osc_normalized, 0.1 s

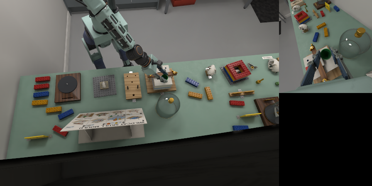R 590 154 173, 42 53 -73, 78 -63 0, 41. Base. Camera 879 -228 1028, -30 21 -93, 51 86 3

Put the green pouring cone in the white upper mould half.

[0.000, 0.000, 0.000, 0.000, 0.000, 0.000, 0.43, 0.000, 0.000, 0.000]
